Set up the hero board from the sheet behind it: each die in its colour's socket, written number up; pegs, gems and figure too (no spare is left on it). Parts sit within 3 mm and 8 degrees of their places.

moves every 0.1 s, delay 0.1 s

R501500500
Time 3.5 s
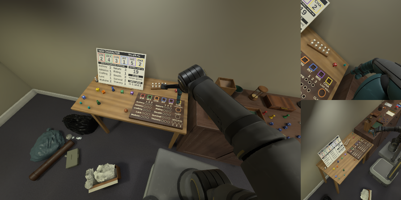C552 R535599337500600500531500595081t513490603i518589604m503590605e547544236

B502502504
B505507515
B511515530
B516523545
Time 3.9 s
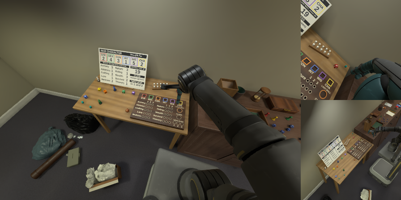C552 R531599339500600500529500596081t513490603i518589604m503590605e545545238

B520530558
B523535568
B525539575
B526541579
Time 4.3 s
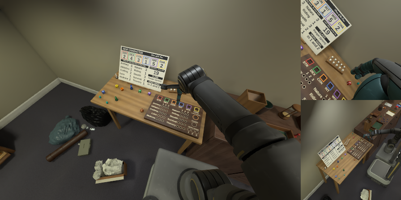C552 R529602341500600500525500597081t513490603i518589604m503590605e547547240

B525540578
B524538574
R501499500 B522534566
B519529556
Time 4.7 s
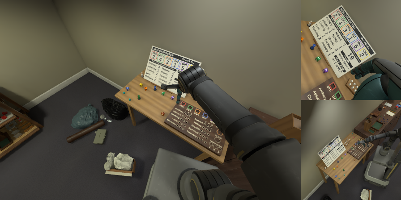C553 R525601339500600500528500596081t513490603i518589604m503590605e541546238

B515522543
B510514529
B506506514
B510505509
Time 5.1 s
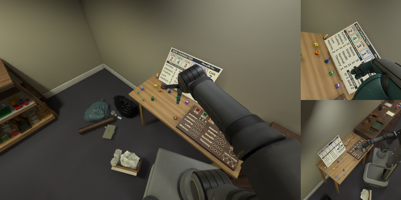C553 R534601335500600500531500595081t513490603i518589604m503590605e547546233

B522509515
B536516525
B542518529
B537516525
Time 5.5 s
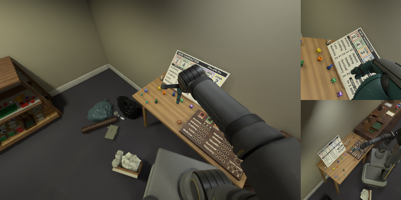C553 R536600339500600500529500596081t513490603i518589604m503590605e551545237

B523510516
hold
hold
hold
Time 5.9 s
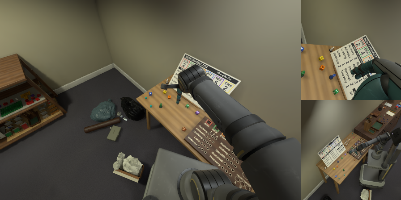C552 R535604334500600500532500595081t513490603i518589604m503590605e546549232

hold
hold
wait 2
Rm500499500
Ri498500500m500487500
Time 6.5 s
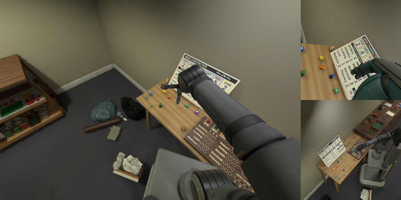C553 R533600336500600500531500595081t513490603i518589604m503589605e546545234

Ri497500500m500460488
Ri496500500m501453471
Ri497500500m502464460
Rm502484469
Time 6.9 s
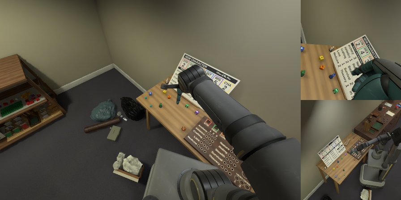C553 R533600336500600500531500595065t513490603i514589604m504545587e546545234

Ri499500500
Rm500499494
hold
R506502500500501500500t500505501i500495501m500500499
R515506498499504499500t500511501i500489501
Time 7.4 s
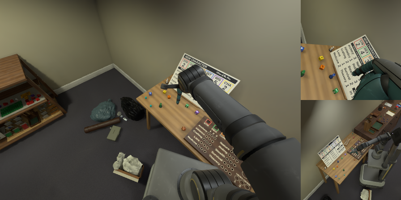C553 R533600336500600500531500595061t513490603i513589604m505537562e546545234

R526511496499507498500t500512501i500489501
R535515495499510497500t500513500i500488500
R546520493498513495500t500512500i500487500
R557525492497517494500t500512500i500488500
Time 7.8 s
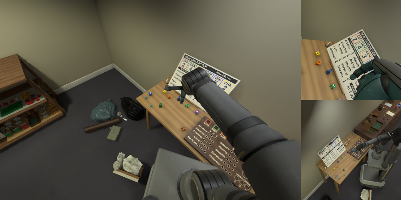C553 R540603335502600499537500593042t513502605i513576605m505537562e546546233

R567529490496520494500t500504500i500497500
R573532489496522494500t501513499i501489499m500500498
R576533488496522494500t500502500i500496500m500499500
R577534488495522493500t500502500
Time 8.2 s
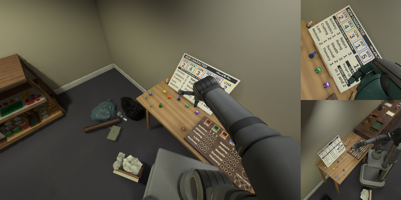C553 R563613331508600494557500582022t513516604i514562605m505537561e544545236

R577534488495522493500t500505499i500494499
R578534489494523494500t501515497i501485497m500500498
R578535489494523494500t500502500i500498500m500501500
R579535489494523495500t499496501i499507501
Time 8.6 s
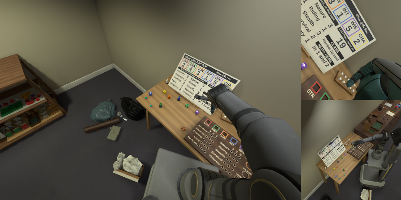C553 R587624327512598485576501565008t514524603i514552604m505536561e546544248

R578535489493522495500
R579534489493522496500
R579534489493522496500t500498500
R579535489493523496500
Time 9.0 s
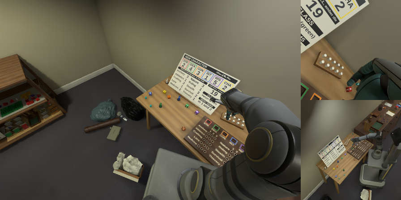C553 R609634323511596476588501547019t513518604i513562605m505537562e553546261

R579535489493523496500
R579535489492523497500
R580535489492522497500
R580535488492522498500
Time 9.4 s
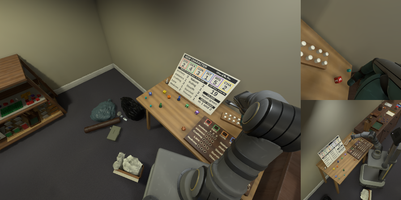C553 R638646319506593464598501519020t513517604i513562605m505537562e569559281

R575537489493521498500
R567539490494519499500
R550542493495514499500
R532544496497509500500
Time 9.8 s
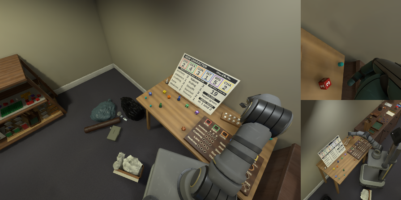C553 R659657315499590457600500498020t513517604i513562605m505537562e581574289

R516540499
R506532500
R501521501
hold
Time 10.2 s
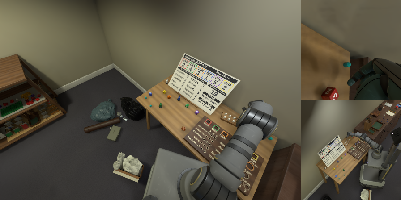C553 R667671314495589454600500490020t513517604i513562605m505537562e589590293

R500504501
hold
hold
R500500500
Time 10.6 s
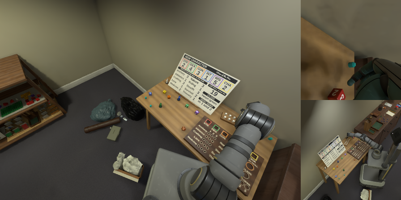C553 R667673314495589455600500490020t513517604i513562605m505537562e589591293

hold
R500503498500502500500
R501507497500504500500
R501511494
R500513493500503500500
R499513493
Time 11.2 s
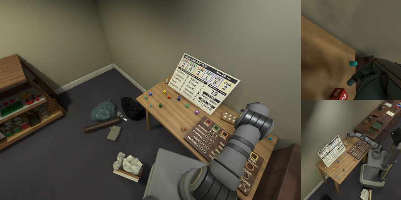C553 R667675313494589455599500487020t513517604i513562605m505537562e590593293

R499510495
R500506497
hold
hold
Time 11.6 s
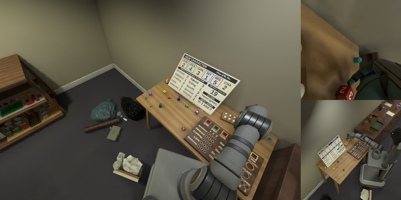C553 R667678311493589455599500486020t513517604i513562605m505537562e590594293

hold
Rt500503500i500498500
Rt500505500i500496500
Rt500505500i500496500
Rt500504500i500496500
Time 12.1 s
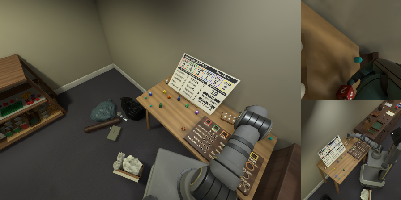C553 R667678311493589455599500486015t513521604i513559605m505537562e590594293

Rt500504500i500496500
Rt500504500i500496500
Ri500496500
Rt500500499i500499500
Rt500504499i500495499m500500499
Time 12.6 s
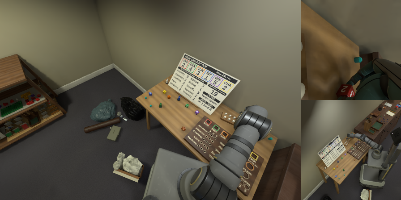C553 R667678311493589455599500486010t513524605i513556606m505537562e590594293

Rt501508498i501491498m500500497
R500499500t501510498i502490497
R500492500m500500497
R500483500t501511497i502490497m500500497
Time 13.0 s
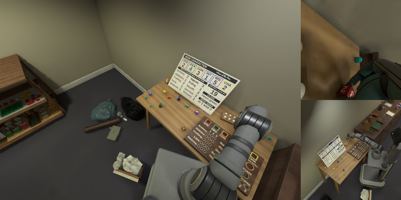C553 R667678311493589455599500486009t513524604i513554605m505537560e590594293

R500469500i501490497
R499456500m500500497
R497441501502499500500
R492433502506497499500
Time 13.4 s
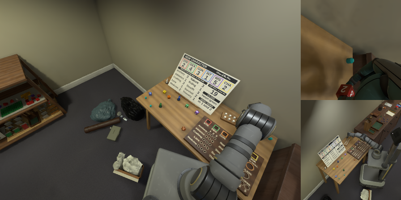C553 R667668311494589455599500486009t513525604i513554605m505537556e588586291

R479441506514492498500m500500498
R466458510522488498500e467433468
R456477513528484499500
R452489514531483501500m500501498
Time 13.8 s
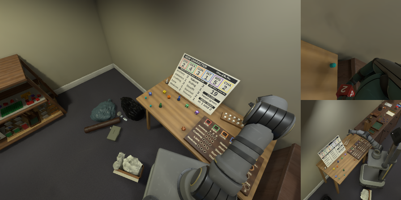C553 R660651314499595470600499495009t513525604i513554605m505537554e578565283

R451497514532482502500
R451500514532482504500
R452501514532482506500
R452502514532482508500
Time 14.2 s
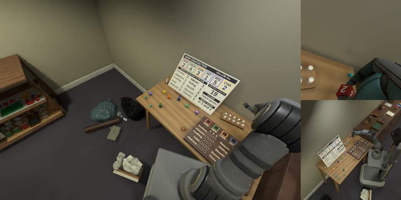C553 R645650320500600505599499516009t513525604i513554605m505538552e569554272

R454502514532482509500
R455502514531482510500
R455502515531482511500e513499477
R455502516530482513500
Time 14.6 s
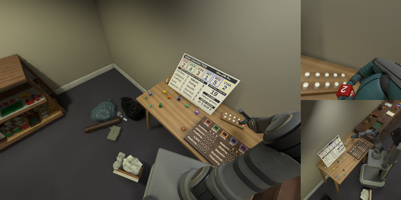C553 R630650325487592538594499535009t513525604i513554605m505538552e571551262

R454503517530482515500
R455505517529482517500
R455508517528482518500
R457513517526482519500
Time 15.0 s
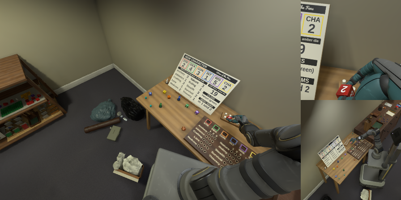C553 R614650331464572560585499553009t513525604i513554605m505538552e578554261

R465527514522485517500
R474541511516489513500
R485549506510493508500
R492548503
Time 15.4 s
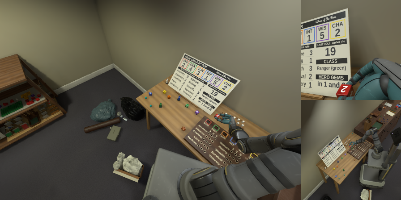C553 R602658336443548566575499566009t513525604i513554605m505538552e593567266

R497538501
R499528500500500500500
R500516500
hold
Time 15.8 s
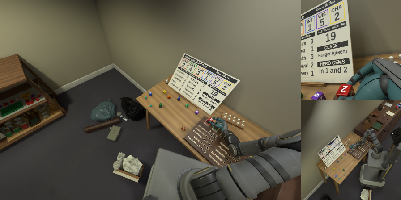C553 R600670336440545566574499567009t513525604i513554605m505538552e599577268

hold
hold
hold
R499501501500501500500
R498502501500502501500
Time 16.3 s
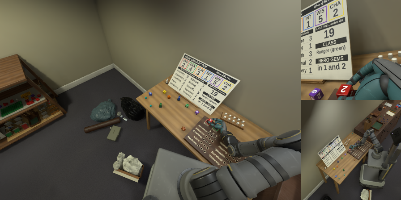C553 R600671336441545566574499567009t513525604i513554605m505538552e599578268

R497503501
R498503500
R499503500
R500504500
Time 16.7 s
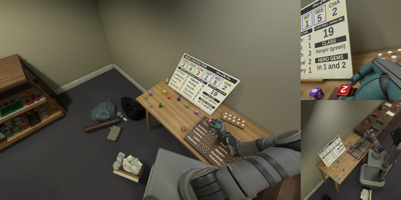C553 R600672337441545567575500566009t513525604i513554605m505538552e600578269

R501505500
R500506500
R500505500
hold
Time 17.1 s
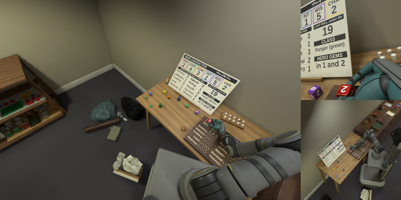C553 R600674336441545567575500566009t513525604i513554605m505538552e600580269

hold
hold
Rt501508498i500493498
Rt500503499i500498499
Rt500499500i500501500
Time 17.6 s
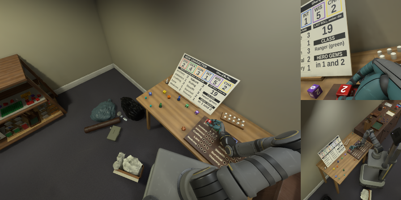C553 R600674336441545567575500566009t513525604i513555605m505538552e601580269

Rt500498500i501501500
Rt500498500i501501500
Rt500498500i500502500
Rt500495500i500505500m500500502
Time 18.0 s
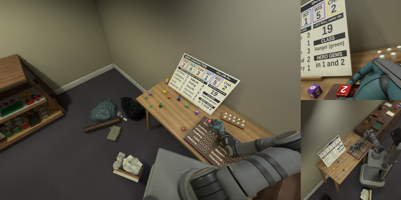C553 R600674336441545567575500566013t513522604i514557605m505538552e601580269

Rt500495500m500499505
hold
Ri499502500m500500505
R500499500m500500505
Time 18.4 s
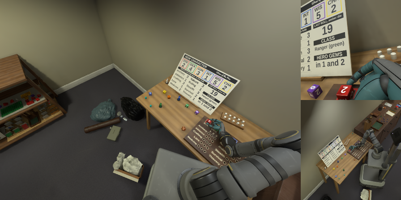C553 R600674336441545567575500566019t513518604i513561605m505537556e601580269

R500492500t500499500
R500483501m500499503
R497470504498497498500
R493462507496492495500
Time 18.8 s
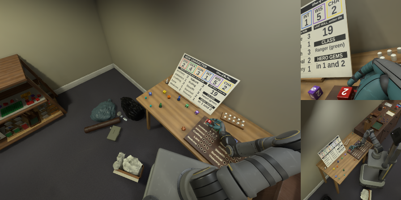C553 R600671337441545567575500566020t512517604i512562605m505537562e598576268

R487464513492484491500
R481472518489477487500
R477483523487473484500
R476490525487471481500
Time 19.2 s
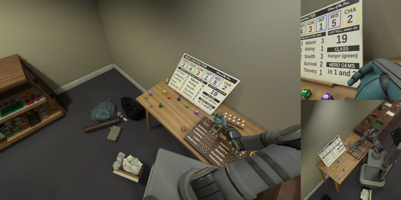C553 R595661340436556552562499578020t512517604i512562605m505536562e589565270

R474494525489470480500
R474496525490470479500
R473497525492470478500
R472498525494470477500
